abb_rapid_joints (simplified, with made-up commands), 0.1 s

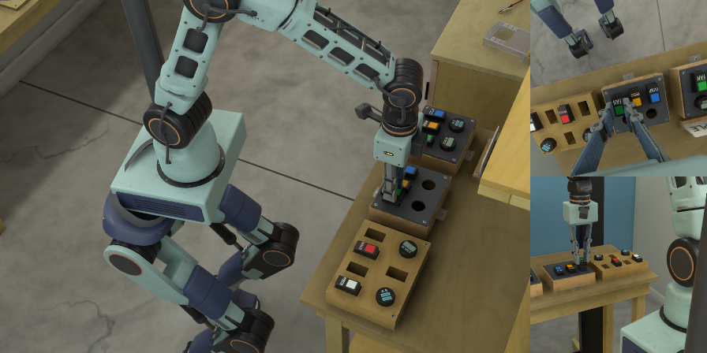R joints 10 18 14 110 -5 53 18, 467 9 90, 0 0 -100, 21 98 0, 21. Torso joints 268. Camera 549 -845 1165, -25 59 -77, 96 28 -9
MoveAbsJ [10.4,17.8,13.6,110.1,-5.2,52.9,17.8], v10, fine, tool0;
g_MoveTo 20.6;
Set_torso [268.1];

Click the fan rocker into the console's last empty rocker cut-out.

MoveAbsJ [10.2,18.6,13.4,110.9,-5.4,51.3,18.0], v80, fine, tool0;
g_MoveTo 0.0;
